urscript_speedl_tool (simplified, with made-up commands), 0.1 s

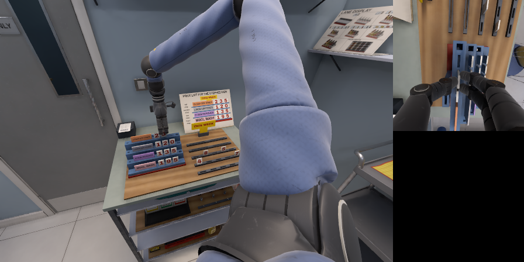R -191 474 717, 1 100 -4, 29 -4 -95, 0, tips 0 -12 176, 15 11 178, -15 11 178. Base. Head -51 33. Camera 1515, 0 56 83, 100 0 0

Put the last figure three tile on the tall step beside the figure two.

speedl(in_tool([-0.001, 0.002, 0.016, 0.00, 0.00, 0.00]), a=5)
rq_move(255)
set_thumb([0.000, 0.000, 0.000])
set_index([0.000, 0.000, 0.000])
set_middle([0.000, 0.000, 0.000])
set_base([0.000, 0.000, 0.00])
set_head([0.00, 0.00])
